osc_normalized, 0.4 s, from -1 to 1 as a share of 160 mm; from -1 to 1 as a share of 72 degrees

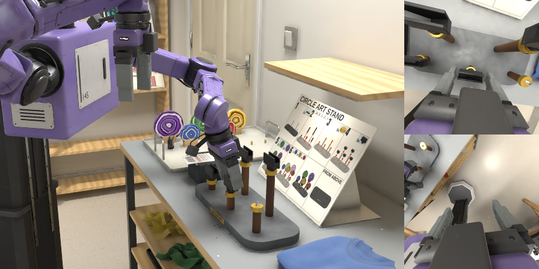R 336 -255 429, 0 0 -100, 0 -100 0, 94. L 477 73 116, 23 16 -96, 58 -81 0, 70. Base. Camera 707 -1243 665, -22 93 -30, 97 23 0

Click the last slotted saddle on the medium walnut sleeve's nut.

[0.000, 0.000, 0.000, 0.000, 0.000, 0.000, -1.00, -0.053, 0.160, 0.336, -0.006, 0.010, -0.074, -0.36, 0.000, 0.000, 0.000]
